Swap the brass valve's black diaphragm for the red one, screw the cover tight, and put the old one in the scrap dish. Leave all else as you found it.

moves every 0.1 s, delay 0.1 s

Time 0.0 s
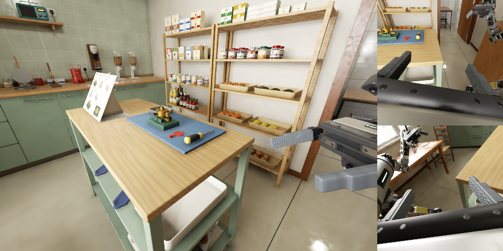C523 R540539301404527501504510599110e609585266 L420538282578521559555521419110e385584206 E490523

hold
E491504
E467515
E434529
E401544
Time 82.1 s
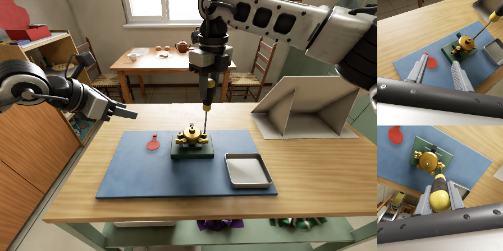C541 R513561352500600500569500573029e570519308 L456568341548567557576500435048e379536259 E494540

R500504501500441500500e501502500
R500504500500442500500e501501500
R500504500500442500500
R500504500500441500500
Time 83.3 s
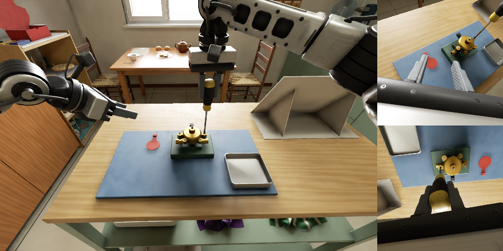C541 R513561352500600500403500475029e570522309 L456568341548567557576500435048e379536259 E494540

hold
R500504500500499500500
hold
R500503501
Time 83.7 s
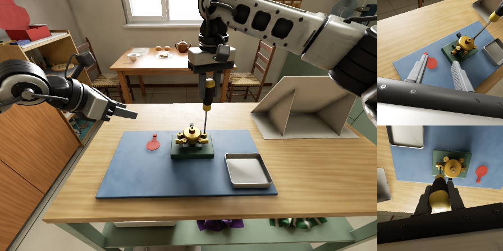C541 R513561352500600500407500464029e569522309 L456568341548567557576500435048e379536259 E494540

R500500501
R500497500500504500500
R500496500500525500500
R500497500500546500500
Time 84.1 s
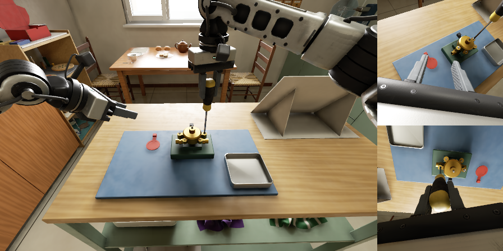C541 R513560351500600500404500471029e569521309 L456568341548567556576500435048e379536259 E494540

R499499500500556500500
R499500500500558500500
R500500500500558500500e502495498
R500499500500558501500
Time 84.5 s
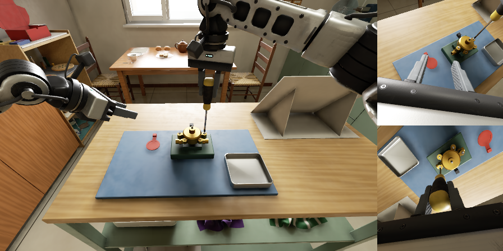C541 R513560351500600500414500551029e569520309 L456568341548567557576500435048e379536259 E494540

R500499500500558501500
R500500500500559500500
R500500500500559500500
R500500500500558500500
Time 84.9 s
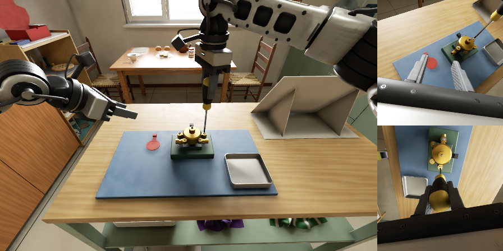C541 R513560352500600500484500599029e570519308 L456568341548567557576500435048e379536259 E494540

R500500500500558500500
R500500500500559500500
R500500500500559500500
R500499500500558500500
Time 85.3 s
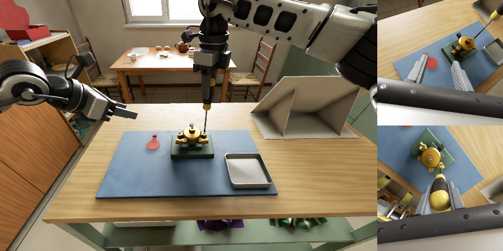C541 R513560352500600500566500575029e570518308 L456568341548567556576500435048e379536259 E494540

R500499501500558500500e500493498
R500500501500558500500
R500500500500559500500
R500500500500559500500
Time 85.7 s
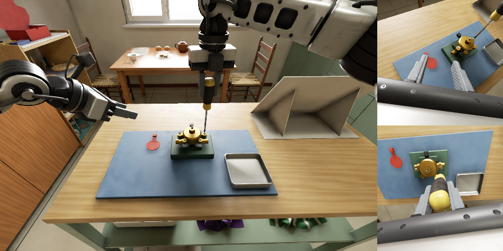C541 R513560352500600500600500498029e570516308 L456568341548567557576500435048e379536259 E494540

R500499499500558500500
R500499499500558500500
R501500500500558500500
R501501500500555500500
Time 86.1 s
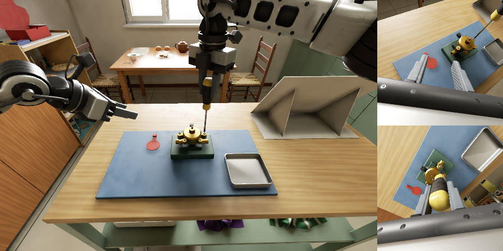C541 R513560352500600501562500421029e569514307 L456568341548567556576500435048e379536259 E494540

R500503500500534500500
R500506500500508500500
R500505500500478500500
R500503500500454500500
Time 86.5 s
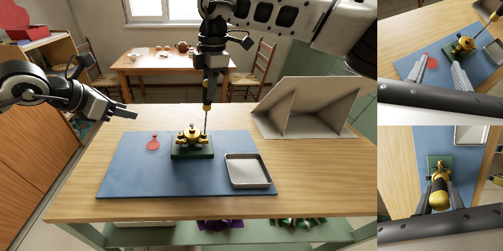C541 R513561352500600500527500404029e570514307 L456568341548567557576500435048e379536259 E494540

R500503501499443500500
R500503501499441500500
R500503500500440500500
R500503500500440500500
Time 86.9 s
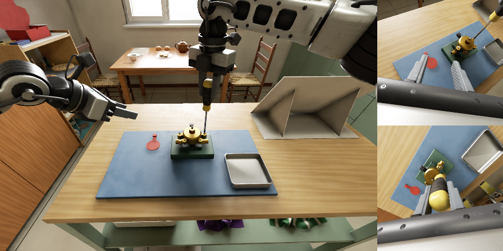C541 R513561352500600500591500458029e570517308 L456568341548567557576500435048e379536259 E494540

R500503500500441500500
R500503500500441500500e501502500
R500503500500440500500
R500503500500440500500
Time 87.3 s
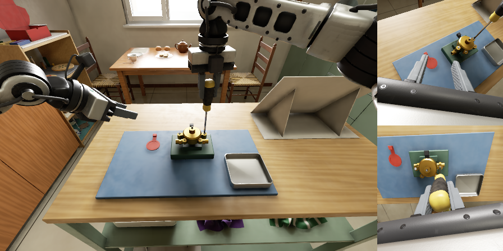C541 R513561352500600500594500533029e570517308 L456568341548567557576500435048e379536259 E494540

R500503500500441500500
R500503500500441500500
R500503500500440500500
R500503500500440500500
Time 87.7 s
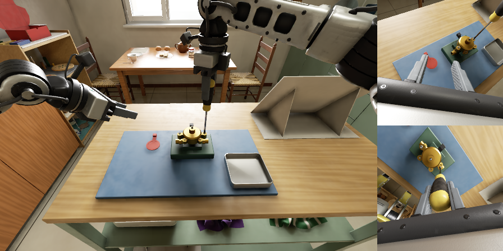C541 R513561352500600500524500597029e570519308 L456568341548567557576500435048e379536259 E494540

R500503500500440500500
R500503501500440500500
R500503501500441500500
R500503501500441500500
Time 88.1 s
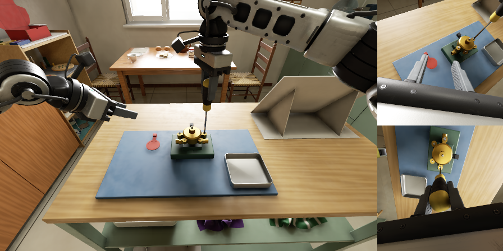C541 R513561352500600500449500586029e570520309 L456568341548567557576500435048e379536259 E494540

R500503500500440500500
R500503500500440500500
R500503500500440500500
R500503501500445500500
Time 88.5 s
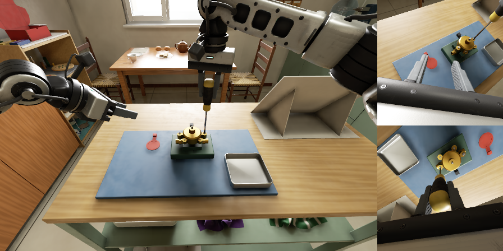C541 R513561351500600500400500505029e569522309 L456568341548567557576500435048e379536259 E494540

R500503501500465500500
hold
R500503500500497500500
hold
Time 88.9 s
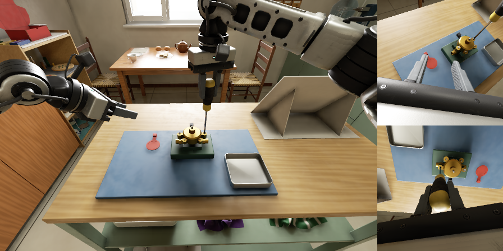C541 R513561352500600500406500465029e569522309 L456568341548567557576500435048e379536259 E494540

hold
R500500501
R500496501500503500500
R500496500500524500500e500494499
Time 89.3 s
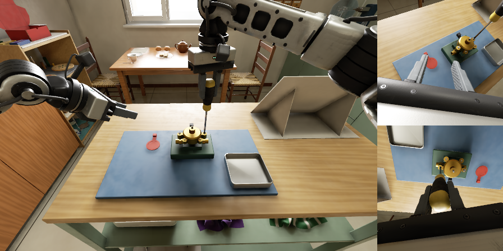C541 R513561352500600500407500464029e569522309 L456568341548567557576500435048e379536259 E494540

R500497499500546500500e500493499
R500499500500556500500
R500500500500558501500
R500500500500559501500
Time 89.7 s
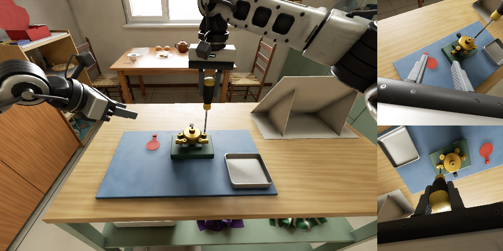C541 R513560352500600500402501520029e569520309 L456568341548567557576500435048e379536259 E494540

R500500500500559500500
R500499500500558500500
R499499500500558500500
R500500501500558500500
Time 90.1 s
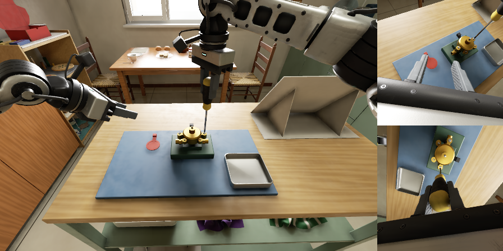C541 R513560351500600500453500588029e569519308 L456568341548567556576500435048e379536259 E494540

R500500500500558500500
R500500500500559500500
R500500500500559500500
R500500500500558500500
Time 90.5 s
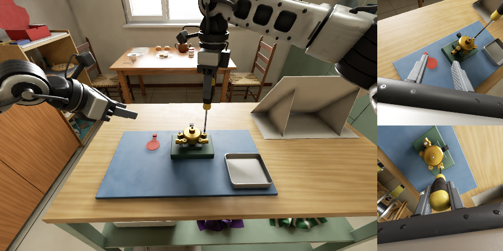C541 R513560352500600500548500588029e569518308 L456568341548567557576500435048e379536259 E494540

R500500500500558500500e500493498
R500500500500559500500
R500499500500559500500
R500499500500558500500
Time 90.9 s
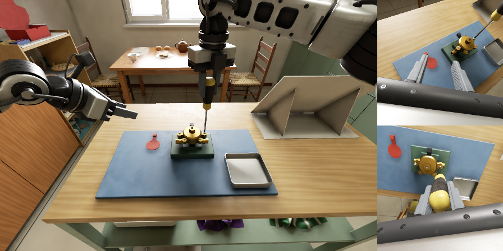C541 R513560352500600500595500530029e570516308 L456568341548567556576500435048e379536259 E494540

R500500500500558500500
R500500500500558500500
R501500500500559500500
R501500500500559500500
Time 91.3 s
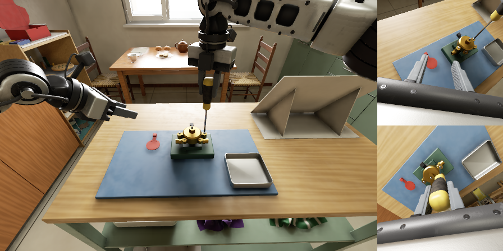C541 R513560352500600500584500446029e569514307 L456568341548567557576500435048e379536259 E494540

R500500500500554500500
R500503500500534500500
R500506500500508500500
R500505500500478500500
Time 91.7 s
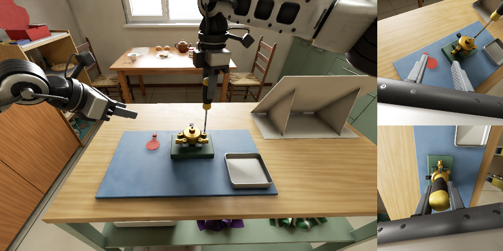C541 R513560352500600500526500403029e569513307 L456568341548567557576500435048e379536259 E494540

R500504500500454500500
R500503501499443500500
R500503501499441500500
R500503500500440500500
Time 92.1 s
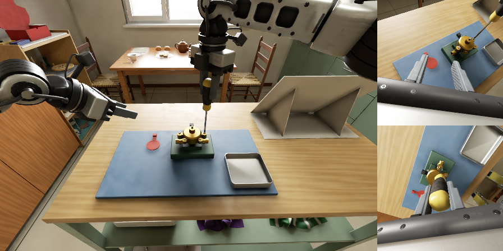C541 R513561352500600500580500440029e569516308 L456568341548567557576500435048e379536259 E494540

R500503499500440500500e502502500
R500503500500441500500
R500503500500441500500
R500503500500440500500
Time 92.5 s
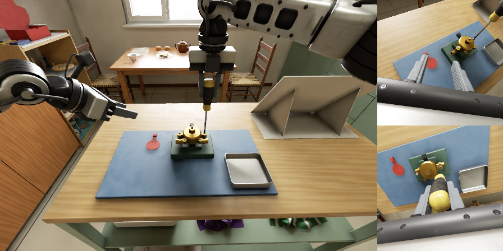C541 R513561352500600501599500512029e570516308 L456568341548567557576500435048e379536259 E494540

R500503500500440500500
R500503500499440500500
R500503500499441500500
R500503500500441500500
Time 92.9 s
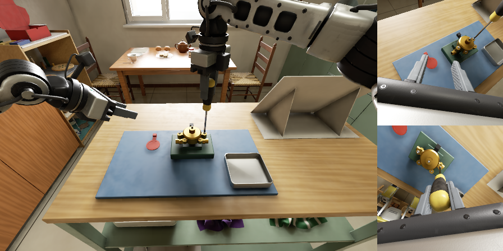C541 R513561352500600500554500584029e570518308 L456568341548567557576500435048e379536259 E494540

R500503500500440500500
R500503500500440500500
R500503500500440500500
R500503500500440500500
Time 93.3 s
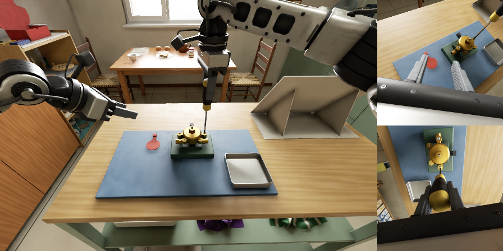C541 R513561352500600500470500595029e569520309 L456568341548567557576500435048e379536259 E494540

R501503501499441500500
R501503501499441500500
R500503500500440500500
R500503500500440500500
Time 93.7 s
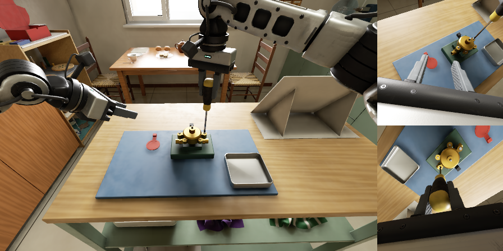C541 R513560352500600500404500527029e569521309 L456568341548567557576500435048e379536259 E494540

R500503500500445500500e501500500
R500503500500465500500
R500503500500486500500
hold
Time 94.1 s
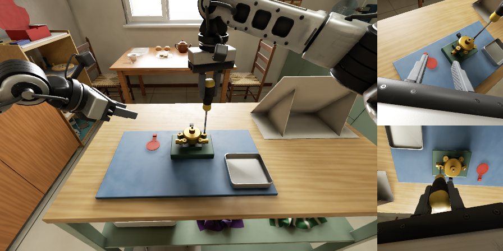C541 R513561351500600500406500465029e569521309 L456568341548567557576500435048e379536259 E494540

hold
R500500501
R500496500500504500500
R500496500500524500500
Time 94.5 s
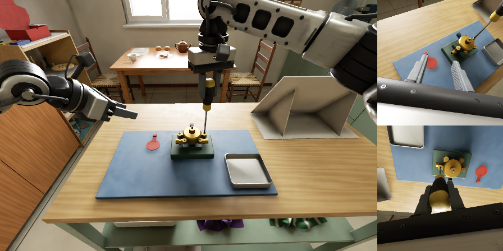C541 R513561352500600500406500465029e569521309 L456568341548567556576500435048e379536259 E494540

R500497500500546500500
R500499500500556500500
R500500500500558501500
R500500500500558501500
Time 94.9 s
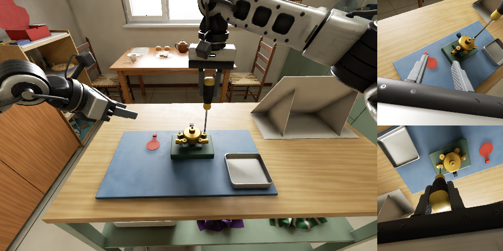C541 R513559352500600500402500520029e569520309 L456568341548567556576500435048e379536259 E494540

R500500500500558500500
R499500500500559500500
R499499500500559500500
R500499500500558500500
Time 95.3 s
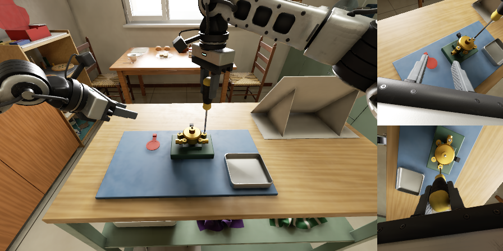C541 R513560351500600500463500593029e569519308 L456568341548567557576500435048e379536259 E494540

R500500500500558500500e501494498
R500500500500559500500
R500500501500559500500
R500500501500558500500
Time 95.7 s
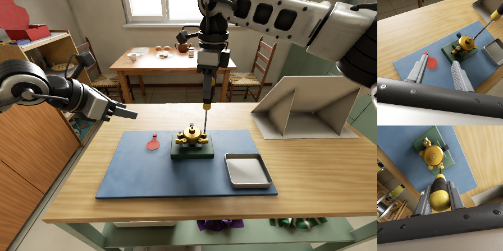C541 R513560352500600500538500592029e569517308 L456568341548567556576500435048e379536259 E494540

R500500500500558500500
R500499500500558500500
R501499500500558500500
R501500500500559500500
